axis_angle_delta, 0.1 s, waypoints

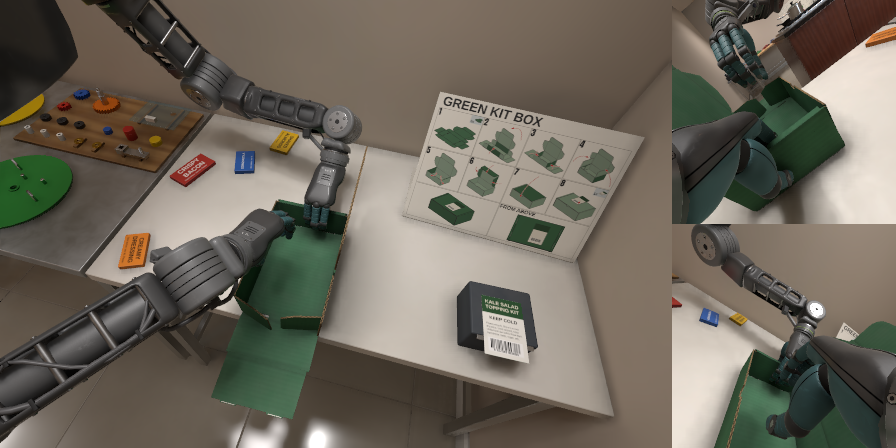R 442 -3 927, 7 30 -95, 18 93 31, 50, tips 15 15 124, 21 80 125, 4 80 125, -12 79 122. L 491 152 835, -1 -14 -99, 6 99 -14, 4, tips 15 -41 122, 21 -60 125, 4 -60 124, -12 -60 121. Base. Camera 617 -319 1455, -10 60 -79, 97 24 7

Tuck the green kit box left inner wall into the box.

right position: 1.5 -8.4 -0.8; rotation: 0.84 -0.19 -0.51 11.1; gripper: 4.9; thumb: 0.0 0.0 0.0; index: 0.0 -0.1 0.0; middle: 0.0 0.0 0.0; ring: 0.0 0.0 0.0
left position: 0.0 0.0 0.0; gripper: 0.0; thumb: 0.3 -2.2 -1.0; index: -0.1 1.6 -0.6; middle: 0.1 0.7 -0.3; ring: 0.0 0.1 0.0
base: 0.0 0.0 0.0
